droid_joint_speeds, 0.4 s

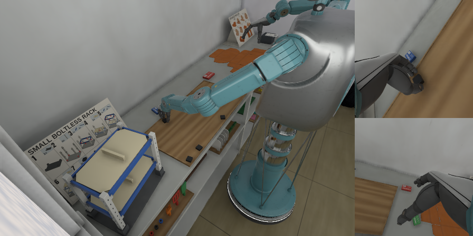R joints 57 91 -54 133 68 -50 67, 412 -301 354, 8 39 -92, 99 -15 2, 96, tips 15 -12 123, 21 106 124, 4 106 125. L joints 48 39 -66 54 65 -28 1, 572 342 32, 0 0 -100, -98 21 0, 36, tips 15 -22 124, 21 -72 125, 4 -72 125. Torso joints 407. Base. Camera -159 935 835, 55 -52 -65, -72 -69 -6

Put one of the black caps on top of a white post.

[0.00, 0.00, 0.00, 0.00, 0.00, 0.00, 0.00, 0.00, 0.000, 0.000, 0.000, 0.000, 0.000, 0.000, 0.000, 0.000, 0.000, -0.01, -0.04, 0.00, -0.07, 0.04, 0.03, -0.06, 0.65, 0.000, -0.008, 0.000, 0.000, 0.009, 0.000, -0.001, 0.010, 0.001, 0.000, 0.000, 0.000, 0.000]
